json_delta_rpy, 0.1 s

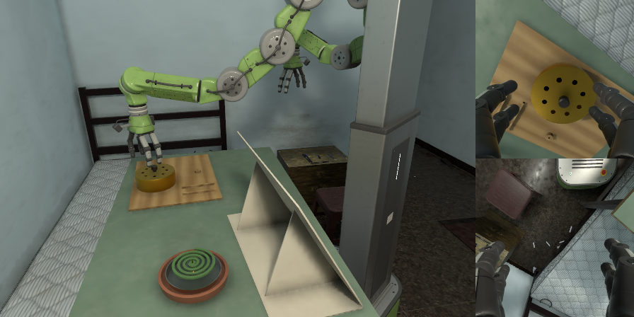R 440 -252 234, 0 0 -100, 0 100 0, 126, tips 18 -74 147, 18 74 147, -18 74 147, -18 -74 147. L 453 556 128, -1 0 -100, 100 -6 -1, 99, tips 18 58 147, 18 -57 146, -18 -58 146, -18 57 146. Base. Camera -524 1078 554, 66 -65 -39, -71 -70 -3

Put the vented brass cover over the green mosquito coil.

{"left": {"position": {"x": 5.6, "y": -5.1, "z": -4.3}, "rotation": {"roll": 0.0, "pitch": 0.0, "yaw": -0.4}, "grip": 0.79}}
